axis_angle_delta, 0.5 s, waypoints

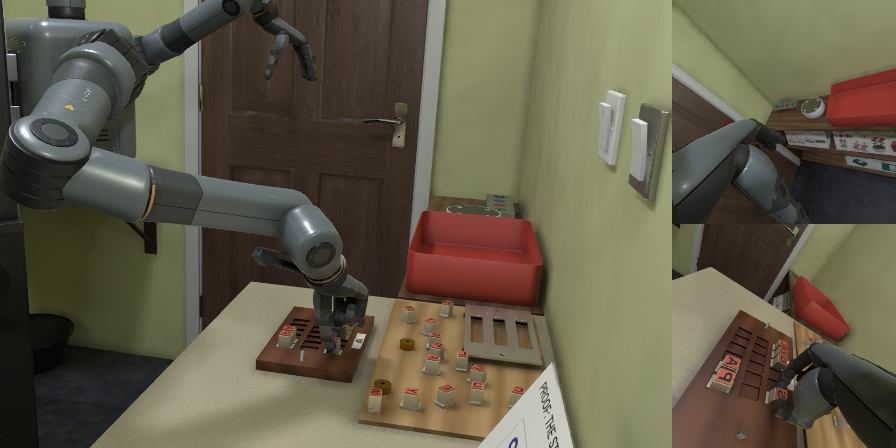R 327 -478 41, 2 -1 -100, 90 44 1, 2, tips 17 34 124, 25 60 125, 6 45 63, -14 43 56. L 588 148 414, 0 0 -100, -100 0 0, 96, tips 17 13 122, 29 -106 123, 6 -107 125, -18 -107 121. Camera -250 -1318 506, 54 80 -26, 83 -55 5

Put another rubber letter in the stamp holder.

right position: 0.0 0.0 0.0; rotation: -0.42 0.84 0.34 0.1; gripper: 0.8; thumb: 0.0 -0.4 0.0; index: 0.0 0.4 0.0; middle: 0.0 0.0 0.0; ring: 0.0 0.0 0.0
